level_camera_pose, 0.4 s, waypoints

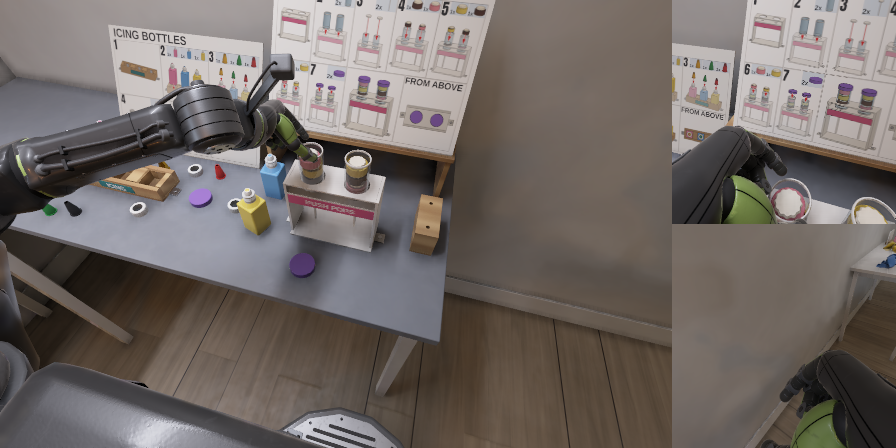R 568 345 284, -4 80 60, 100 0 6, 26, tips 15 18 124, 15 75 126, 6 43 74, -10 40 66, -21 39 59. L -52 374 465, 59 79 17, 28 0 -96, 30, tips 15 -16 124, 15 -78 125, 6 -43 74, -10 -40 65, -22 -39 59. Base. Head 15 52. Camera 1392, 0 79 61, 100 0 0
R642586321496580560600500506026t500500500i500500500m500500500r500500500l500500500 L487593366559579517528500404030t500500500i500500500m500500500r500500500l500500500 B500500500 E500500

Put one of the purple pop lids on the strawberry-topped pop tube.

Rt500499500m499500500 L478591364558579521534500406052t500515500i500485500m500500499 E501500
